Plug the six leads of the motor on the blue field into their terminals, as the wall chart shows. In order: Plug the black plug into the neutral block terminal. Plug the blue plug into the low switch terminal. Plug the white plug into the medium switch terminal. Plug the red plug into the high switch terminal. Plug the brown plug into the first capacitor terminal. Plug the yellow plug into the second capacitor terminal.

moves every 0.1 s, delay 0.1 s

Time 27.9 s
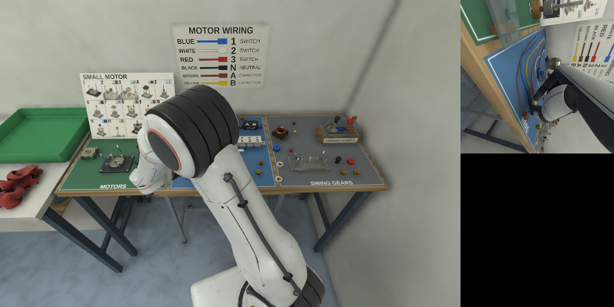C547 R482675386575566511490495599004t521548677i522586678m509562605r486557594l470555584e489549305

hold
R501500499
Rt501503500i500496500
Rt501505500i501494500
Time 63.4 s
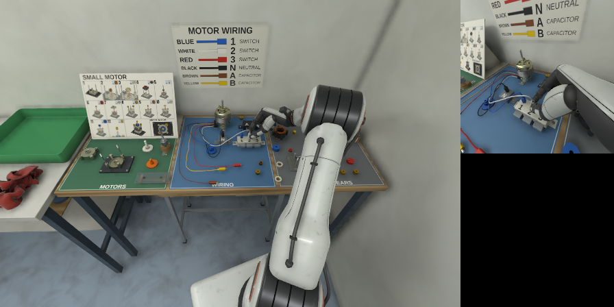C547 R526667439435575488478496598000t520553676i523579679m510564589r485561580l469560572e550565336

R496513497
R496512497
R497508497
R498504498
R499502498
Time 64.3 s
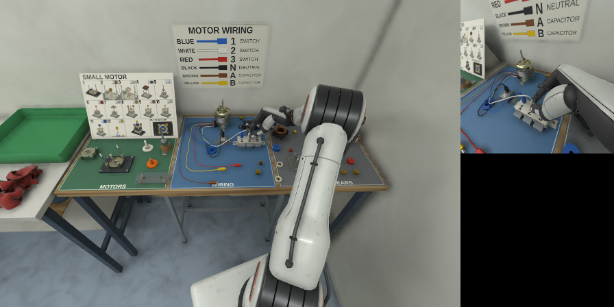C547 R526667438436576488478497598000t519553676i523579679m510564589r485561580l469560572e550564335

hold
Rt503520493i503479492
R500499499t500499500i500499500
Ri500501500
Rt500499500i500501500
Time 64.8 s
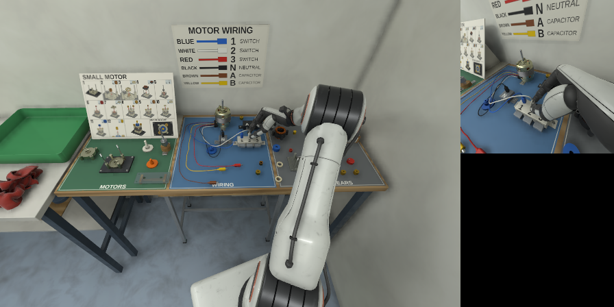C547 R526667438436576488478497597000t519552677i523580680m510564589r485561580l469560572e550564335

Rt500499500i500501500
Rt500498500i500502500
Rt501494500i499506499m500498506r500499502l501497503
Rt502496500i499506498m500499506r501497509l500498504
Rt502499500i500503499m499498511r500499507l501497508
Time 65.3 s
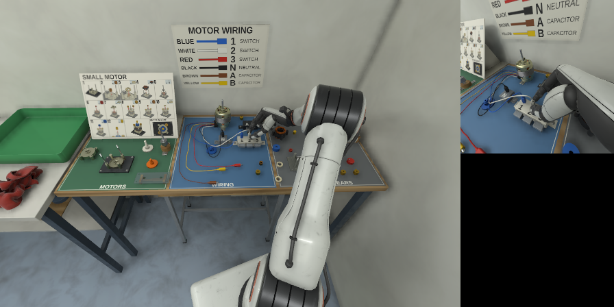C547 R527667438436576488478497597004t519548677i523583679m510564590r485560580l469559573e550564335

Ri500499500m499500506r500499504l501499505
Rm499502505r500500503
R500498499m500500503l501500502
R503493499m500500503r500500503l501500502
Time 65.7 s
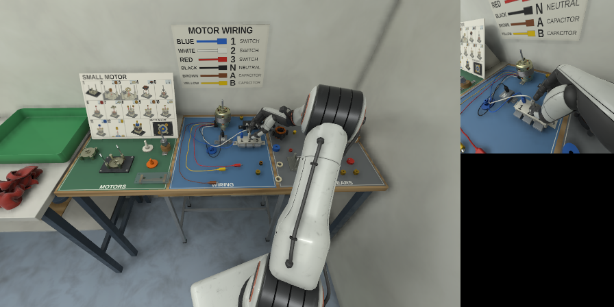C547 R526667438436576488478497597006t521547677i522585678m509563601r486558589l469556580e550564335

R508486499500500499500m500500503r500500503l500500502
R510478498501500495500m500500503r500500503l500500503
R509472496501500489500r500499502
R505471492501500485500m500499501r500499502
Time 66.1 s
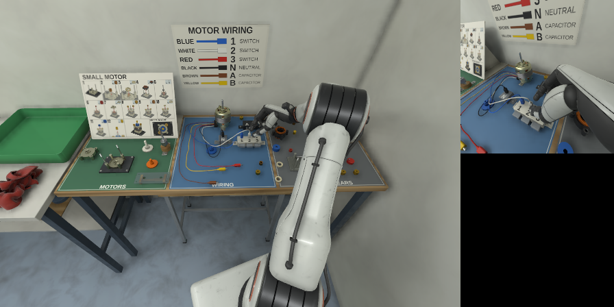C547 R530661438440579488478497597005t521547677i522585678m509563605r486558593l469556584e549559330

R500474488501500482500
R495480486500499481500
R491484484500499480500
R489489483500500480500
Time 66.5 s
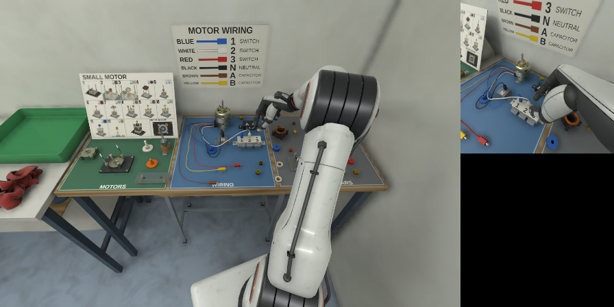C547 R531652434459591489478502598005t521547677i522585678m509562605r486557594l469556584e542550321

R486491482500500481500
R485493481500500481500
R484496481501501480500
R483497481501501481500
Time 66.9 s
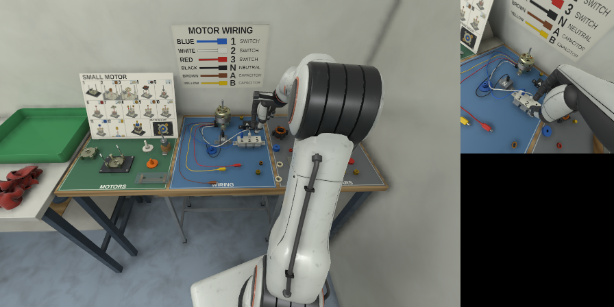C547 R527649426489599490481508598005t521547677i522585678m509562605r486557594l469556584e531540306

R483499482501501483500
R485501483502501484500
R486503484502500486500
R486503485502500487500
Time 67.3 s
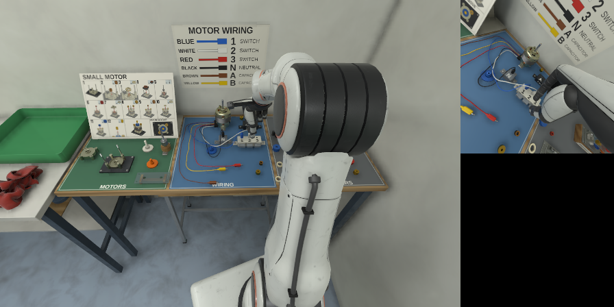C547 R523649419511599493485509598005t521547677i522585678m509562605r486557594l469556584e527537299

R487504486503500488500
R487504486503500488500
R487506486503501487500
R487507486504501487500
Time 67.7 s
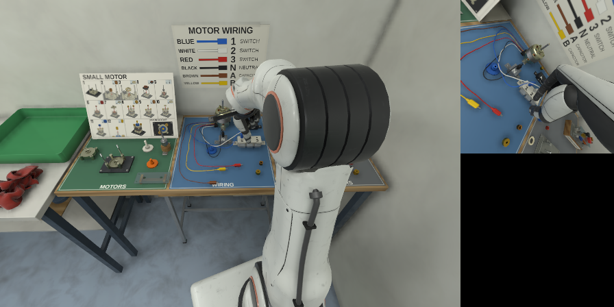C547 R518651413529596497486507599005t521547677i522585678m509562605r486557594l469556584e523536294

R486509484505500486500
R485512482505500484500
R483515482505500483500
R483518483506499482500
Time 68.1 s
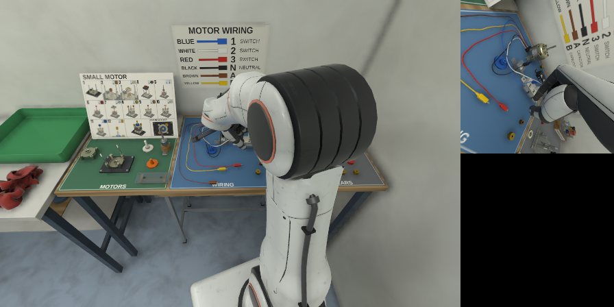C547 R512655406551586504489503599005t521547677i522585678m509562605r486557594l469556584e517536295

R484521483506499482500
R487524485505500483500
R490525488504500484500
R495524491502500488500
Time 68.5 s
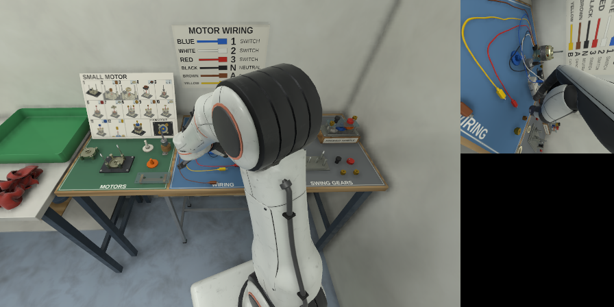C547 R506663400571569511488497599005t521547677i522585678m509562605r486557594l469556584e505542303

R499520495500500494500
R501513498500500498500
hold
R501500499
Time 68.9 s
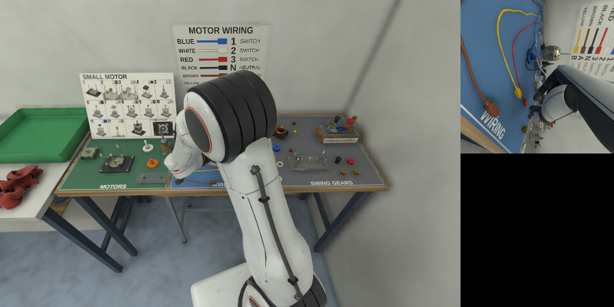C547 R506670398577563512487496599005t521547677i522585678m509562605r486557594l469556584e501545308

hold
hold
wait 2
R502500500
R503500500
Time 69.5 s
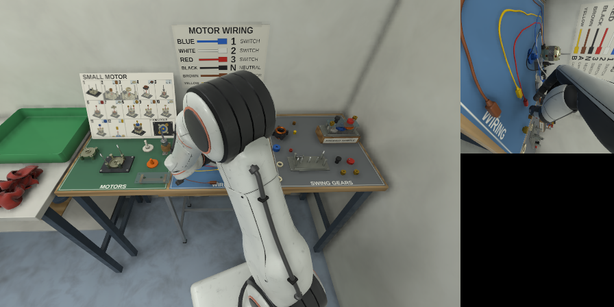C547 R506670399577563512487496599005t521547677i522585678m509562605r486557594l469556584e501545308

hold
hold
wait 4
R501501497500495505500
R501505494499490509500
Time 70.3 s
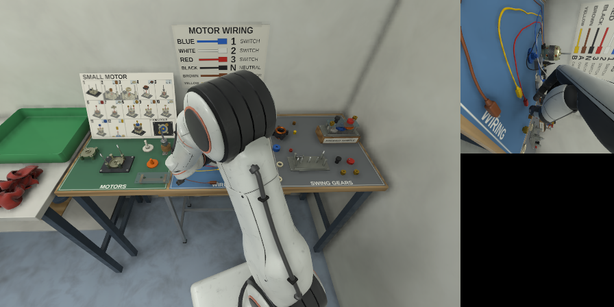C547 R506670399577563512487496599005t521547677i522585678m509562605r486557594l469556584e501545308

R502508494499492507500
R501510498
R500510500
R500507500
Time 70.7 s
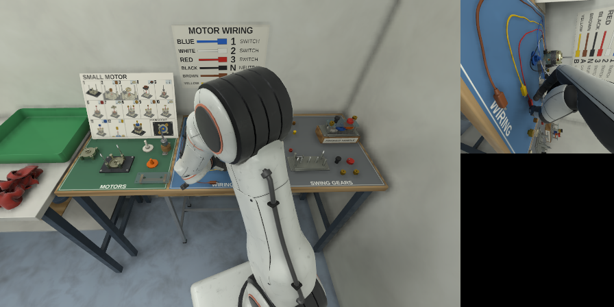C547 R506675398570569519478496597005t521547677i522585678m509562605r486557594l469556584e504543306

R501503499
hold
Rt501503500i500497500
Rt501505500i501495500
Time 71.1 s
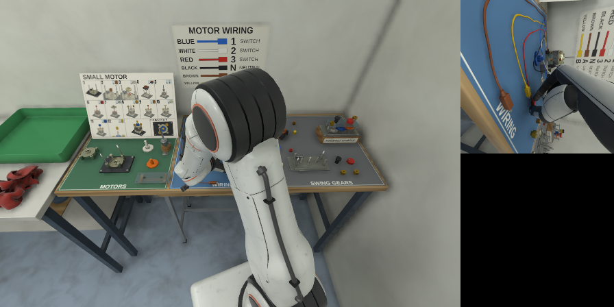C547 R506676397570569519478496597004t520548677i522584678m509562605r486557594l469556584e504544307

Ri501494500
Rt501505500i501494500
Rt501504499i500495499r500500499
Rt502511496i502489495m500500496r500500496l501500497
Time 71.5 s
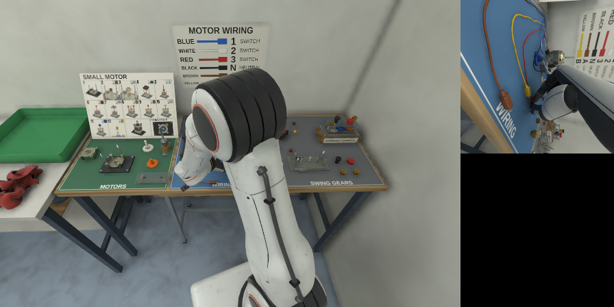C547 R506676397570569519478496597000t520551677i523581679m509562605r486557594l469556584e504544307

Rt503518494i503483493l501501496
Rt502514496i502488496m500500495r500500496
Rt502508498i501493498m500500495r500500496l501501496
Rr500500496
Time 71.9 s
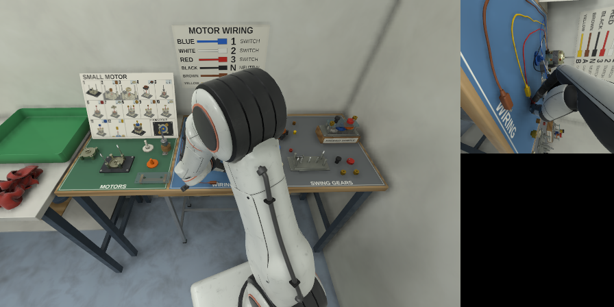C547 R506676397570569519478496597000t521551677i523579678m509562599r486557589l470557580e504544307

Rm500500496r500501496l500501497
Rm500500496r500501496l500501497
hold
Rm500500496r500501496l500501497
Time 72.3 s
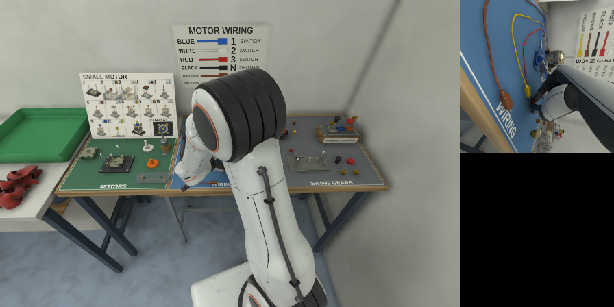C547 R506676397570569519478496597000t521551677i523580678m509562595r486558584l470558576e504544307

hold
R500498500m500501496r499501497l500501497
R498491501
R495481502m500501498r499502499
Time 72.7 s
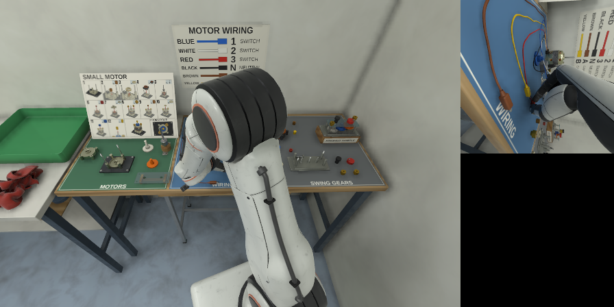C547 R506676397570569519478496597000t521551677i523580678m509563590r486559580l469559573e504543306

R491469503500500502500
R489460505499499504500
R490454508498499507500t501509497i501492497r500501499
R491451511497498509500
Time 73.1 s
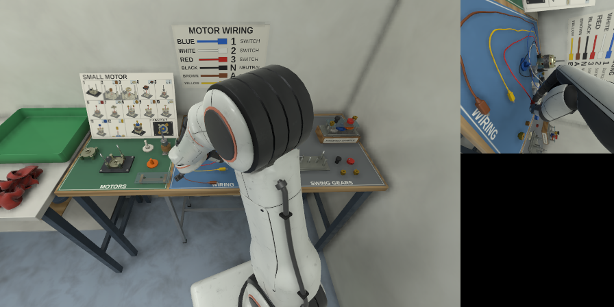C547 R501662400567572519477496597000t521551677i523580678m509564589r485560580l469560572e509539299

R493449514497497512500t501511496i501490496
R497452514497497514500t502513496i502488496
R501455516497497516500t502515495i502487495
R504461517497496517500t503516495i503485495
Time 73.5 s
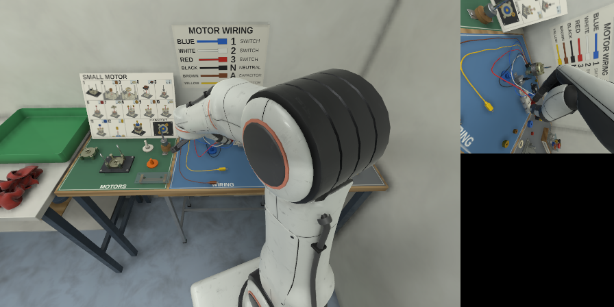C547 R497642406551584518473496596000t520552676i523579678m509564589r486561579l469560572e519534287

R506471516498496516500t503518494i503483494
R508479514498497514500
R508484513498498513500
R508488511499498512500
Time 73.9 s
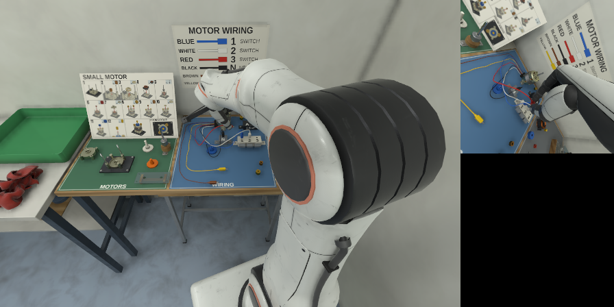C547 R498630413531594517469493595000t520552676i524579678m509564589r486561579l469560572e524533281

R509491510499498511500
R509493509498499510500
R509495510497499510500
R510496510497498511500
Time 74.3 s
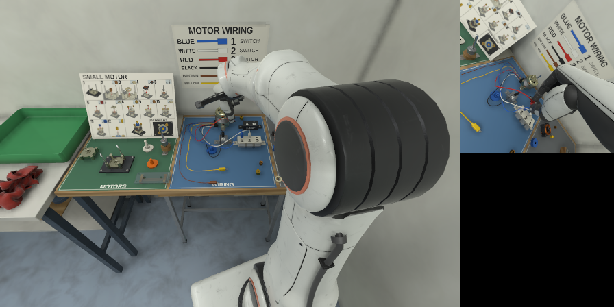C547 R501627418513598514469491594000t520552676i524579678m509564589r486561579l469560572e525534283

R512498511497498511500
R514499513496498512500
R516502515495498514500
R519505517494498516500
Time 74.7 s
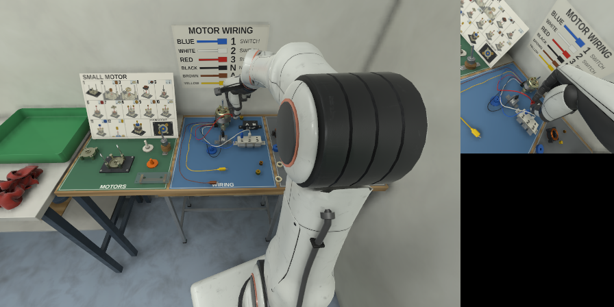C547 R506627423495600508467491594000t520552676i524579678m509564589r486561579l469560572e527535291

R522509518493497517500
R524512518493497517500
R525517517492497517500
R526522515491497516500
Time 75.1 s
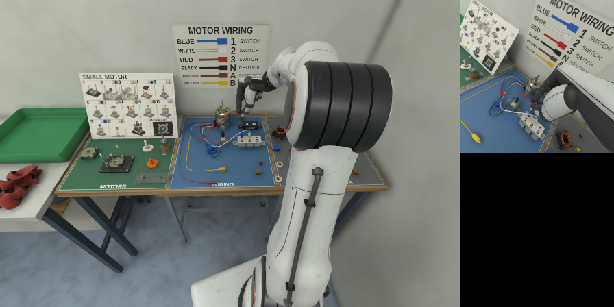C547 R514631430474596498465493594000t520552676i524579678m509564589r486561579l469560572e531539303

R528529515491496516500t504518495
R529534514492496516500
R530540512493497515500
R529543509494498513500
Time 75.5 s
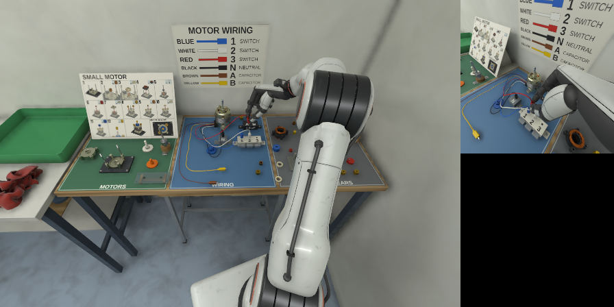C547 R525643436453586483461496592000t521552676i524579678m509564589r486561579l469560572e542552324

R524541506495498510500
R519535503497499507500
R513526501
R507516499
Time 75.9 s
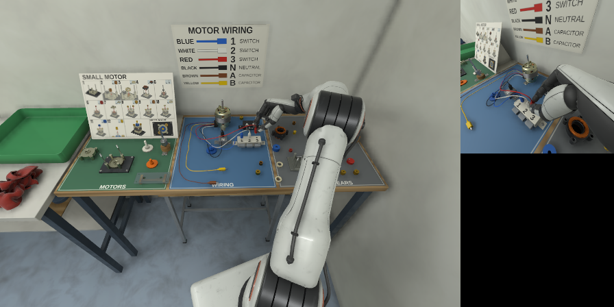C547 R534660438442578476459497591000t521552676i524579678m509564589r486561579l469560572e553569338

R502506499
R501501499t504515495i501486495
R500499499t504509497i500491497m500500499
Rt504507498i500493498
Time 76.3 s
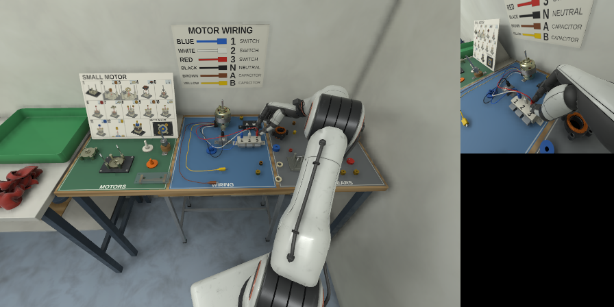C547 R535663439442578477459497591000t521552676i523580678m509564589r486561579l469560572e555572339

hold
Rt502508498
Rt500508497
R498498498
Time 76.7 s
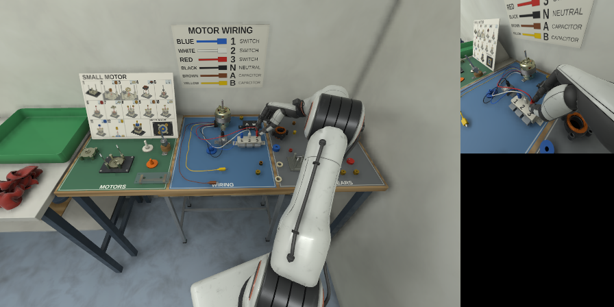C547 R535663439442578477459497591000t523551677i523580678m509564589r486561579l469560572e555572339

hold
hold
hold
hold
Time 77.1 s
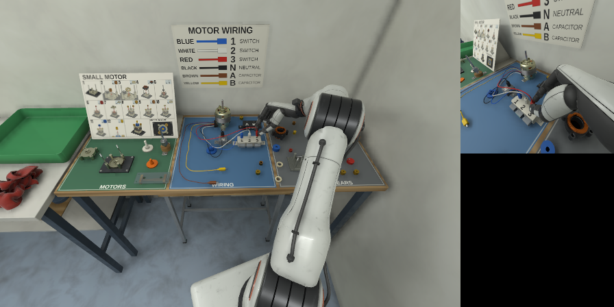C547 R535663439442578477459497591000t522551676i523580678m509564589r486561579l469560572e554571339

R499499499
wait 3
R501499500502500505500
R503500501504500509500
R503503500503500507500t500509498i501491497
R500503499t500511497i502489496
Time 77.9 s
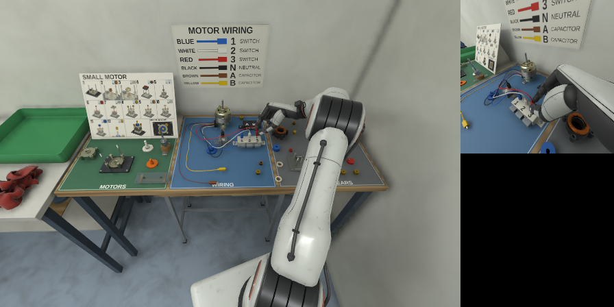C547 R535663439437575479459492591000t522551676i523580678m509564589r486561579l469560572e556574340

R499504499500500501500t500509498i501491497
R499504499t500508498i501493498
R500503499
Rt501510497i502491497
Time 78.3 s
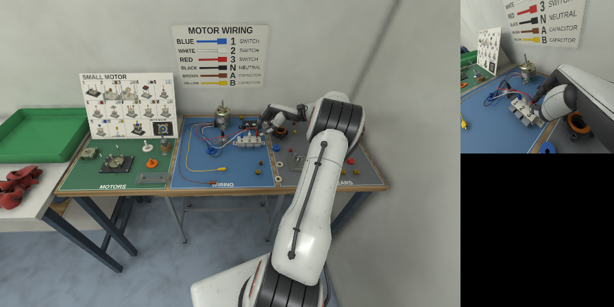C547 R535664439435573479460490591000t522551676i523580678m509564589r486561579l469560572e557576341

Rt501512496i502489496
Rt500513496i502487495
Rt500515495i502485494
Rt500517495i502484494
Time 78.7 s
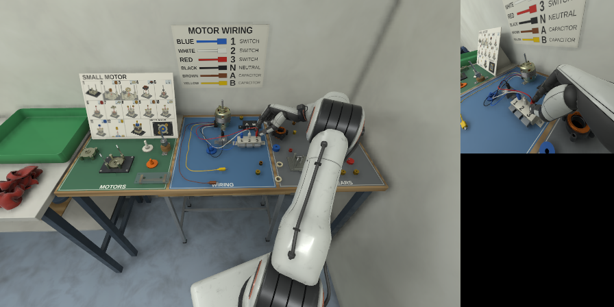C547 R535664440435573479460490591000t522552676i523579678m509564589r486561579l469560572e557576341

R498502498t501522493i503479492m500500501r500501500l500500501
R498505497t503533487i506469486
R498508497t503535485i507466484
R498511496l501500500
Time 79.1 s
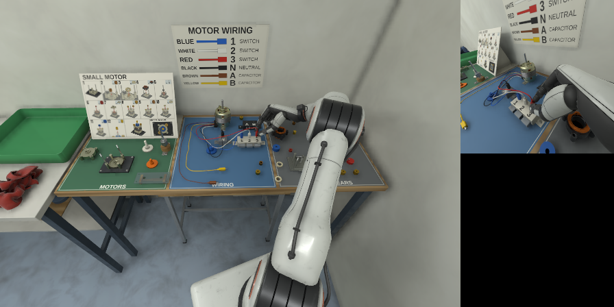C547 R535664439435573479460490591000t522553676i523579678m509564589r486561579l468560572e557576341

R497514496i507465483
R496513497
R496512497
hold
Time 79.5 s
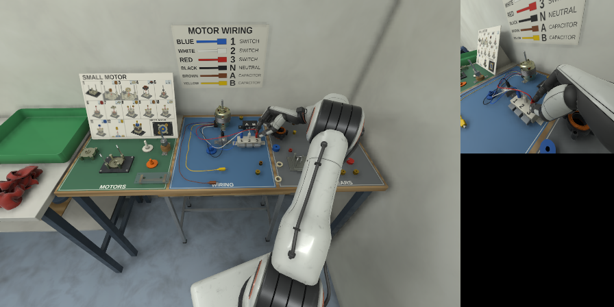C547 R535667439434573480460489591000t522553676i523579678m509564589r486561580l469560572e558577342

hold
R496507497
R497503498
R498501498
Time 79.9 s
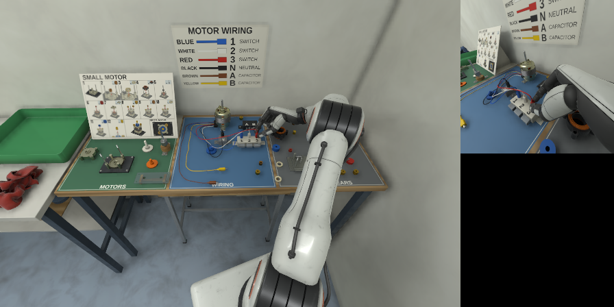C547 R535667439434573480460489591000t522553676i523579678m509564589r486561580l469560572e558577342

R498499498
R498498499
Rt505535485
hold
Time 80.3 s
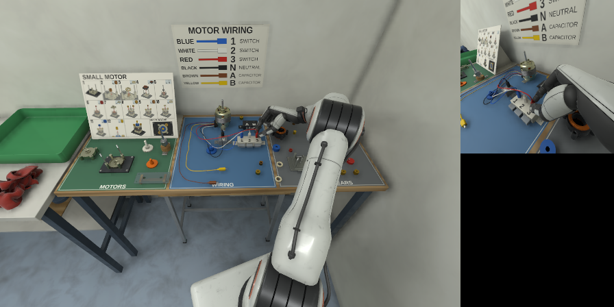C547 R535666439435573479460490591000t522553676i523579678m509564589r486561580l469560572e557576341

hold
Rt502518494i503482493
Rt499500500i500499500
Rt500499500i500501500
Rt500499500i500501500
R499499498t501499499i500502499
Rt501498500i500502500
Rt500498500i499502500
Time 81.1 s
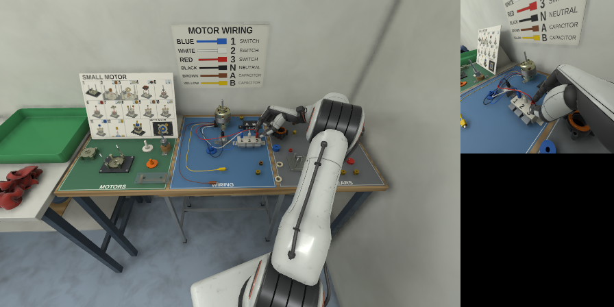C547 R535666439435573479460490591002t521550676i523582678m509564590r486561580l469560572e557576341

Rt500499500
Ri500501500m500501504r500500504l500500503
R501498499i500502500m500498509r500499506l501497507
R503493500m500499506r500498505l502495506
R507486501m499498509r500497509l501497506
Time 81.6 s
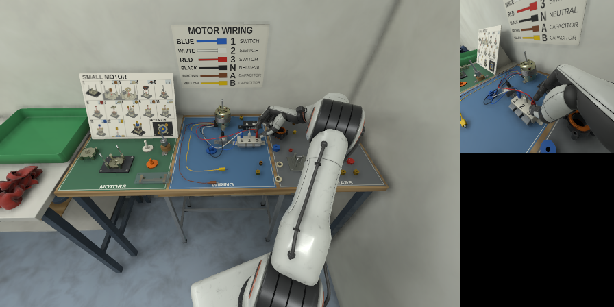C547 R535666439435573479460490591004t522548676i523584678m509563594r486561583l469559576e557576341

R509477499501501496500m499499507l500501504
R508470495503502490500m500500507r500498505l500501504
R501466489504503486500t500499501r500499502
R493468483504503484500r500500502
